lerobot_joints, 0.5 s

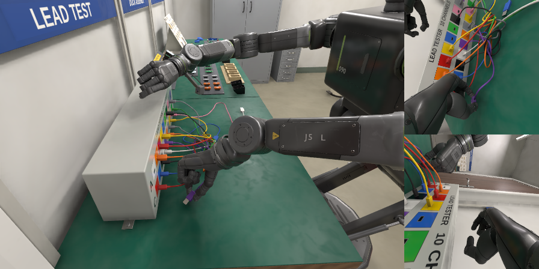R joints 86 14 -79 60 127 -13 -106, 728 84 194, 84 33 -42, -17 91 37, 6, tips 17 32 106, 18 62 108, 6 43 74, -10 40 66, -21 39 59. L joints 105 55 -118 98 62 -32 8, 587 279 26, 28 27 -92, -69 72 0, 2, tips 14 -35 124, 16 -59 125, 7 -44 64, -10 -41 57, -21 -40 52. Torso joints 223. Base. Camera 572 622 431, -2 -83 -56, -100 4 -2
{"right_j1.pos": 86.0, "right_j2.pos": 13.7, "right_j3.pos": -79.1, "right_j4.pos": 59.9, "right_j5.pos": 126.9, "right_j6.pos": -13.3, "right_j7.pos": -106.3, "right_grip.pos": 7, "right_thumb_x.pos": 17.2, "right_thumb_y.pos": 31.5, "right_thumb_z.pos": 106.4, "right_index_x.pos": 17.8, "right_index_y.pos": 62.3, "right_index_z.pos": 107.8, "right_middle_x.pos": 6.0, "right_middle_y.pos": 43.3, "right_middle_z.pos": 73.9, "right_ring_x.pos": -9.6, "right_ring_y.pos": 40.2, "right_ring_z.pos": 66.2, "right_little_x.pos": -21.4, "right_little_y.pos": 38.7, "right_little_z.pos": 59.3, "left_j1.pos": 105.2, "left_j2.pos": 55.1, "left_j3.pos": -117.9, "left_j4.pos": 98.3, "left_j5.pos": 62.3, "left_j6.pos": -32.2, "left_j7.pos": 7.7, "left_grip.pos": 2, "left_thumb_x.pos": 14.0, "left_thumb_y.pos": -34.8, "left_thumb_z.pos": 124.1, "left_index_x.pos": 16.4, "left_index_y.pos": -59.2, "left_index_z.pos": 125.4, "left_middle_x.pos": 6.7, "left_middle_y.pos": -43.8, "left_middle_z.pos": 63.7, "left_ring_x.pos": -9.6, "left_ring_y.pos": -40.8, "left_ring_z.pos": 57.3, "left_little_x.pos": -21.4, "left_little_y.pos": -40.4, "left_little_z.pos": 51.9, "t1.pos": 223.0, "forward.pos": 0.0, "left.pos": 0.0, "turn_left.pos": 0.0}

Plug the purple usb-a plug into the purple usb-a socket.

{"right_j1.pos": 86.3, "right_j2.pos": 13.8, "right_j3.pos": -79.4, "right_j4.pos": 60.1, "right_j5.pos": 126.9, "right_j6.pos": -13.1, "right_j7.pos": -106.0, "right_grip.pos": 6, "right_thumb_x.pos": 17.4, "right_thumb_y.pos": 30.9, "right_thumb_z.pos": 106.5, "right_index_x.pos": 17.9, "right_index_y.pos": 62.5, "right_index_z.pos": 107.5, "right_middle_x.pos": 5.7, "right_middle_y.pos": 43.3, "right_middle_z.pos": 73.5, "right_ring_x.pos": -9.6, "right_ring_y.pos": 40.3, "right_ring_z.pos": 66.3, "right_little_x.pos": -20.9, "right_little_y.pos": 38.8, "right_little_z.pos": 58.9, "left_j1.pos": 108.8, "left_j2.pos": 55.1, "left_j3.pos": -119.6, "left_j4.pos": 99.1, "left_j5.pos": 65.1, "left_j6.pos": -32.8, "left_j7.pos": 6.6, "left_grip.pos": 1, "left_thumb_x.pos": 18.2, "left_thumb_y.pos": -63.3, "left_thumb_z.pos": 111.6, "left_index_x.pos": 20.9, "left_index_y.pos": -31.3, "left_index_z.pos": 112.4, "left_middle_x.pos": 6.7, "left_middle_y.pos": -44.6, "left_middle_z.pos": 63.0, "left_ring_x.pos": -10.2, "left_ring_y.pos": -43.6, "left_ring_z.pos": 55.5, "left_little_x.pos": -21.4, "left_little_y.pos": -41.4, "left_little_z.pos": 50.9, "t1.pos": 221.9, "forward.pos": 0.1, "left.pos": 0.0, "turn_left.pos": 0.0}
